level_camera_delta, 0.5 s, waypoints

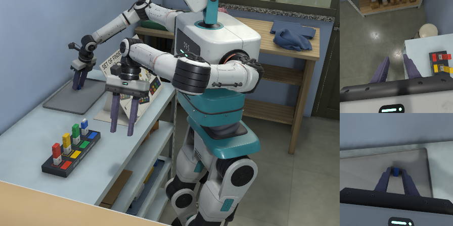R -416 939 1862, -29 94 18, 52 0 85, 37. L -120 711 1109, -10 94 -33, -95 0 30, 46. Base. Camera 962, 2 50 87, 100 -4 0

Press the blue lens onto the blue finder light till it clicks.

R500500500500500500473 L500501500 B500500500
